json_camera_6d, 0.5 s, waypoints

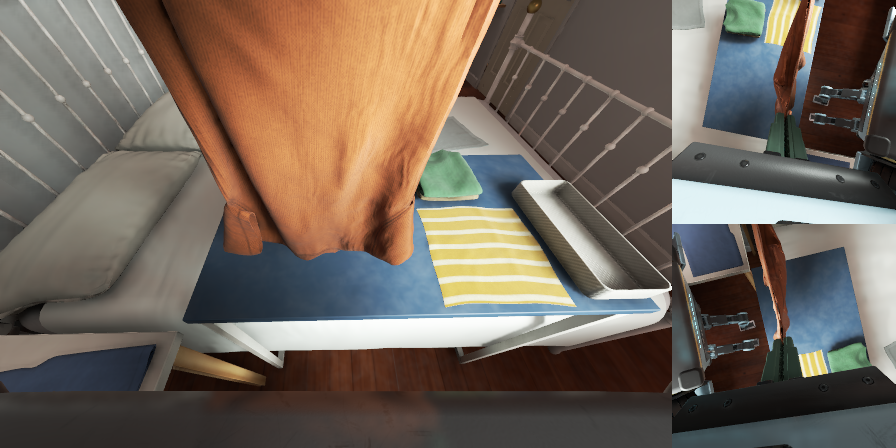R 110 -179 121, -41 51 76, 0 -83 55, 3. L -136 -178 119, 41 50 76, 1 83 -55, 3. Base. Head 0 52. Camera 1232, 0 -62 -78
{"right": {"position": [0.110, -0.179, 0.121], "rotation": [-0.913, -0.223, -0.341, -0.003, -0.834, 0.552], "gripper": 0.003}, "left": {"position": [-0.136, -0.178, 0.119], "rotation": [0.913, -0.235, -0.333, 0.013, 0.834, -0.552], "gripper": 0.003}, "base": [0.000, 0.000, 0.000], "head": [0.000, 0.899]}

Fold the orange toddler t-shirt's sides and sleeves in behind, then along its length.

{"right": {"position": [0.124, -0.157, 0.112], "rotation": [-0.858, -0.306, -0.412, -0.003, -0.800, 0.600], "gripper": 0.003}, "left": {"position": [-0.126, -0.156, 0.112], "rotation": [0.859, -0.316, -0.403, 0.013, 0.801, -0.599], "gripper": 0.004}, "base": [0.000, 0.000, 0.000], "head": [-0.003, 0.899]}
